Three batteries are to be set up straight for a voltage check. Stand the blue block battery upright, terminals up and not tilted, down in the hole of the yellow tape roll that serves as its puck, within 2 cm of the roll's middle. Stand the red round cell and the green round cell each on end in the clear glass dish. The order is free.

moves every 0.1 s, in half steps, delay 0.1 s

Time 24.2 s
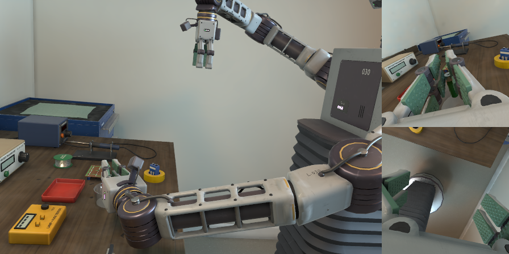C514 R509513520501600501491499600112e572470598 L457578430454500589589500546013e580547383

L504506503
L504506503
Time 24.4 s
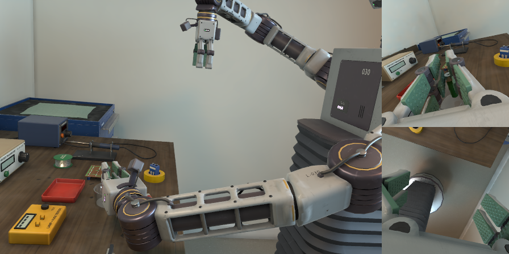C514 R510513520501600501491499600112e572470598 L457579430454500589589500546013e580547384

L503508501
L504508500
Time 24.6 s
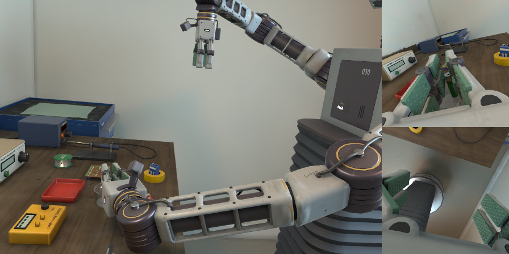C514 R510513520501600501491499600112e572470598 L457581430454500589589500546013e579548386

L505506502
L503506501
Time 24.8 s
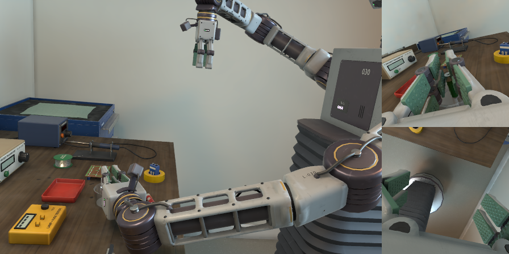C514 R510513520501600501491499600112e572470598 L457582430454500589589500546013e579548386

L503496501
hold
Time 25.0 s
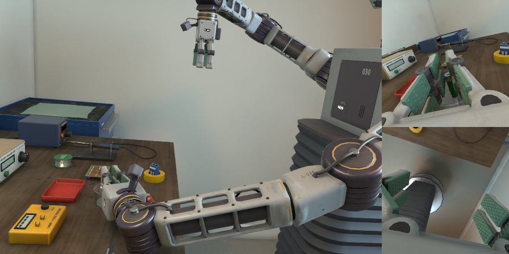C514 R510513520501600501491499600112e572470598 L457582430454500589589500546013e579548387

L504496500
hold
